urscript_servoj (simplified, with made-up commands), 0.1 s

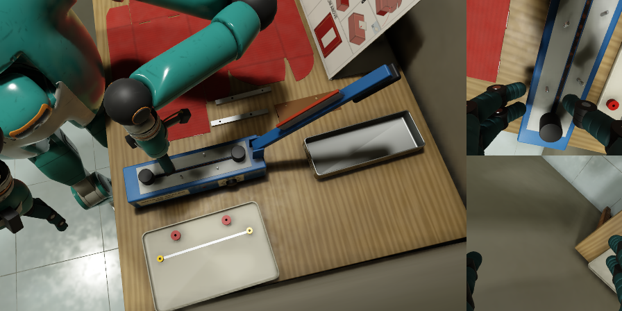R joints 121 41 -83 110 101 -107 -18, 391 -91 285, 20 -43 -88, -27 84 -48, 126, tips 0 -75 146, 12 74 147, -12 74 147. L joints 63 61 -49 134 -99 101 72, 325 180 122, 1 1 -100, 98 -17 1, 37, tips 0 28 146, 12 -27 146, -12 -26 147. Torso joints 474. Base. Camera 643 172 829, -30 17 -94, 58 81 -5
right: servoj([2.1114, 0.7163, -1.4495, 1.9218, 1.7696, -1.8650, -0.3077])
right: rq_move(0)
right: set_thumb([0.000, -0.075, 0.146])
right: set_index([0.012, 0.074, 0.147])
right: set_middle([-0.012, 0.074, 0.147])
left: servoj([1.1020, 1.0648, -0.8487, 2.3453, -1.7203, 1.7587, 1.2625])
left: rq_move(180)
left: set_thumb([0.000, 0.028, 0.146])
left: set_index([0.012, -0.027, 0.146])
left: set_middle([-0.012, -0.026, 0.147])
set_torso([0.474])
set_base([0.000, 0.000, 0.0000])

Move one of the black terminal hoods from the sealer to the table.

right: servoj([2.1137, 0.7176, -1.4481, 1.9236, 1.7705, -1.8658, -0.3061])
left: servoj([1.2039, 0.9879, -0.9450, 2.3097, -1.7146, 1.7333, 1.2330])
left: rq_move(175)
left: set_thumb([0.000, 0.029, 0.146])
left: set_index([0.012, -0.028, 0.147])
left: set_middle([-0.012, -0.028, 0.147])
set_base([0.000, 0.000, 0.0003])
